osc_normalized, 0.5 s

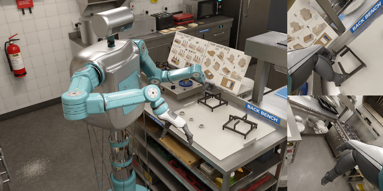R 491 -283 319, 0 0 -100, 100 0 0, 96, tips 15 -12 123, 21 106 124, 4 106 125. L 409 531 110, 0 0 -100, -51 -86 0, 42, tips 15 -7 124, 15 -86 125, 6 -43 74. Base. Camera 817 -1127 1006, -43 77 -47, 89 46 -5

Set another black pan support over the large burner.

[0.000, 0.000, 0.000, 0.000, 0.000, 0.000, -1.00, 0.000, 0.000, 0.000, 0.000, 0.000, 0.000, 0.000, 0.000, 0.000, -0.008, -0.001, -0.131, 0.000, 0.000, 0.000, 0.12, 0.000, -0.010, 0.000, 0.000, 0.000, 0.000, 0.000, 0.000, 0.000, 0.000, 0.000, 0.000]
